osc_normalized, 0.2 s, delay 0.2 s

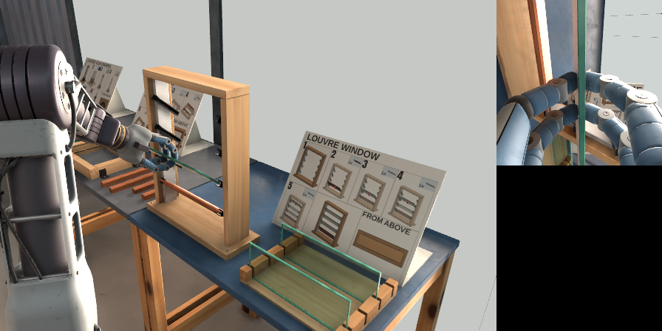R 888 64 249, 68 -45 -58, 49 -31 81, 0, tips 19 -6 146, 18 9 146, -18 8 146, -18 -7 146. Camera -37 -341 676, 89 18 -41, 20 -98 0

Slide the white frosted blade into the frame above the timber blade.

[0.020, -0.009, -0.016, 0.000, 0.000, 0.000, 1.00, 0.000, 0.000, 0.000, 0.000, 0.000, 0.000, 0.000, 0.000, 0.000, 0.000, 0.000, 0.000]
